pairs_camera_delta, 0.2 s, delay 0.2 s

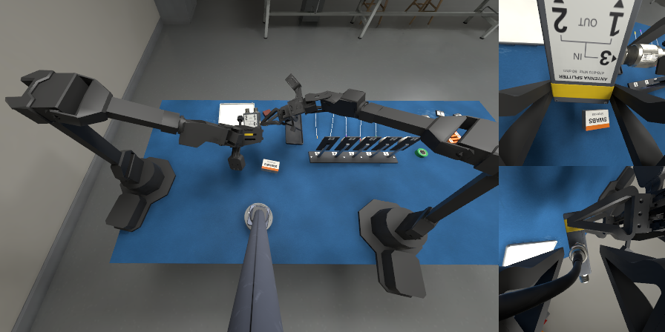R 58 -157 591, -88 19 44, -40 21 -89, 44. L 12 -118 628, 44 -16 88, 90 8 -43, 60. Camera 647, 0 -44 -90

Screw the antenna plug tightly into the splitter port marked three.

R: position x=+2 y=+0 z=-1 rotation rx=+6.5 ry=-2.2 rz=+13.2 grip=-1 | L: position x=+0 y=+0 z=+0 grip=-5
